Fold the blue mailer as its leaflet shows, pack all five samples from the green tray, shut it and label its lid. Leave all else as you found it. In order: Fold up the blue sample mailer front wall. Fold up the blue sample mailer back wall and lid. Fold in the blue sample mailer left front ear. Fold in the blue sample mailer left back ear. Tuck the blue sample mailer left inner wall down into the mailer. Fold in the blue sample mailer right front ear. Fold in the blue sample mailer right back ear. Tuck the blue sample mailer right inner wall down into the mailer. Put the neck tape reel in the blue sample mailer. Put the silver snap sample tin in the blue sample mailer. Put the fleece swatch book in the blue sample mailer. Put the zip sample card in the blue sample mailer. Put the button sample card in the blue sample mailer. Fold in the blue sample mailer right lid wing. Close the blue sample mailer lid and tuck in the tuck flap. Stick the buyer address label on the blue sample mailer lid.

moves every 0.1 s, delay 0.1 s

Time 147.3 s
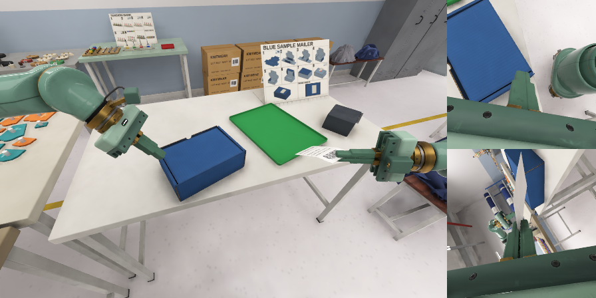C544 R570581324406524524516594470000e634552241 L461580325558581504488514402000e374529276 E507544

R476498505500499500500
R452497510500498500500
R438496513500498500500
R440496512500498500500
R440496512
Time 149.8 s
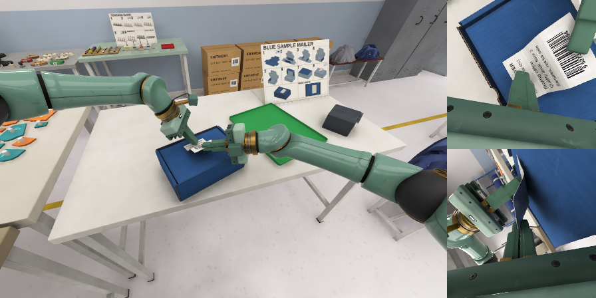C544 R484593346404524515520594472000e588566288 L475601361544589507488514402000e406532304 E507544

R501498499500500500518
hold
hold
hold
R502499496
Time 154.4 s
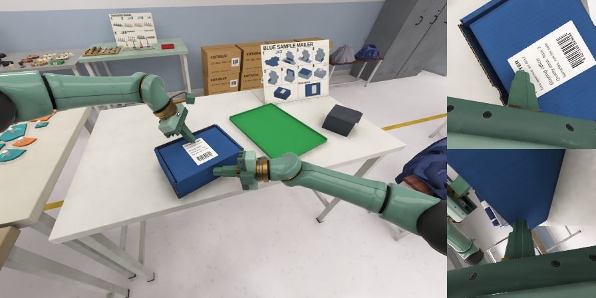C544 R492607333404524515520594472000e598576278 L472602365544590507488514402000e407534305 E507544

hold
hold
hold
R509487487500500500540 L499481499500500500540
R516473476500500500540 L497461494500500500540
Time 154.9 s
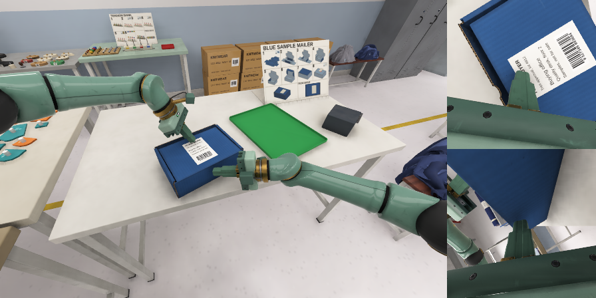C544 R492607333404524515520594472000e598576279 L472602365544590507488514402000e407534305 E507544

R516459476500500500540 L495455478500500498540
R510452482500499500511 L492466462500500496514e467480477
R506450488 L488475455499501494500
R505453491 L487479452499501494500
R503469494 L488480450498501494500
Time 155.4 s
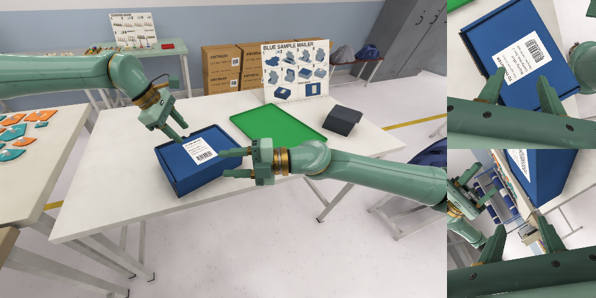C544 R499585323404525515520594472050e610561276 L468584350549587507488514402050e395525296 E507544

L489480450498501494500
L488480450498501494500
R500500500 L489481453498501494500
L493487469499501496500
hold
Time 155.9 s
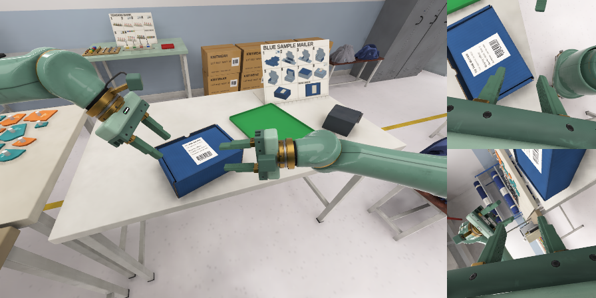C544 R499580323404525515520594472050e612555276 L462573325558581506489515402050e375527276 E507544

L500500498499501500500
hold
hold
hold
hold
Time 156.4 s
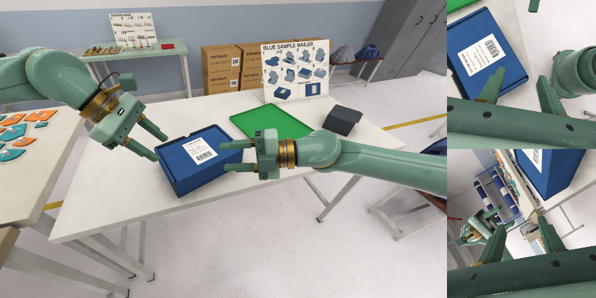C544 R499580323404525515520594472050e612555276 L462573324558581505488514402050e375527276 E507544

hold
R499499499
hold
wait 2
R500500500500500500460 L498507523497489502460e508495510
R500500500500500500460 L495515546495478504460e516492520
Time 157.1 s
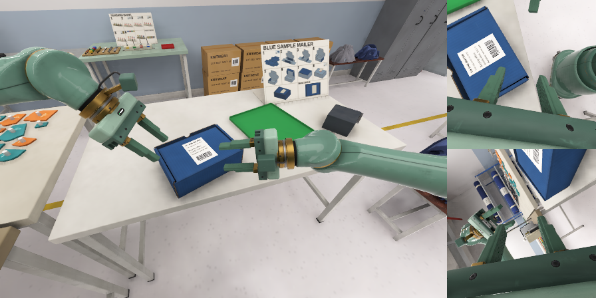C544 R499580322404525515520594472050e612555276 L462573324558581504488514402050e375527276 E507544

R500500500500500500464 L493520558494473506460e522492526
R500502500 L492520557494472506482e524495527
R497515504 L492519557494471506500e528495529
R494529510e495512502 L493519556494472505500e531497529
R492537512e484528504 L494525554495476505500e533503529
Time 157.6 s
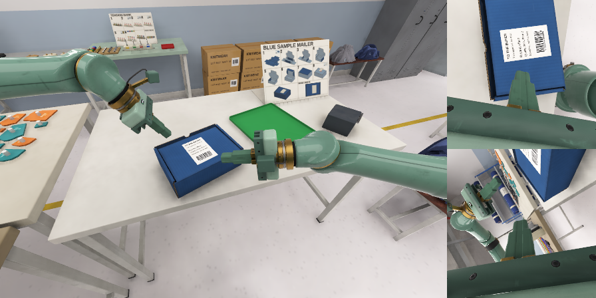C544 R498582323404525515520594472000e611557276 L459583351546587518531503405000e386524288 E507544

R492538513e483534501 L495532549497481504500e533511527
R492539512e482534501 L497542538499488503500
R492536513e481527502 L500547525
R491529513500501500500e481521503 L504537507
R491519513e483514504 L507520494
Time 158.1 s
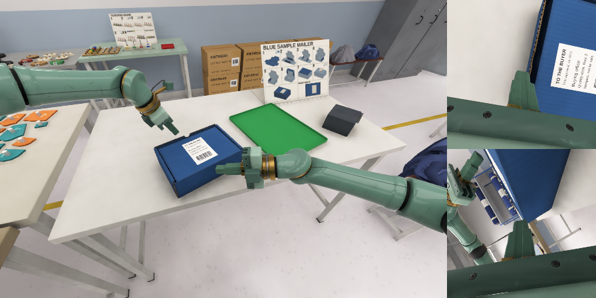C544 R494602330404525514520594472000e602572278 L457601373535591523556499417000e401531301 E507544

R492509510e486507505 L506507490
R494503508e490502505 L503502494
L502500497
R498500503
hold
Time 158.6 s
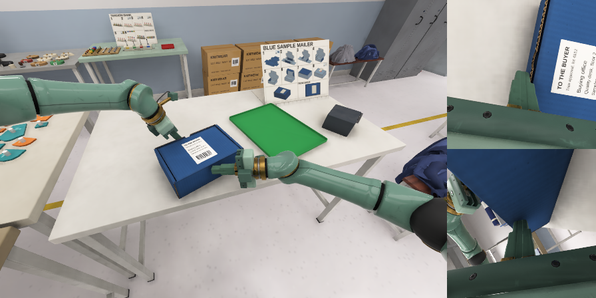C544 R491607335404524515519594472000e596576280 L459607371535591524556501417000e402533302 E507544

hold
hold
R503500496 L498500504
R508497490500500500540 L494497508
R519482482500500500540 L490478507
R530464477500500500540 L488458500500502499540
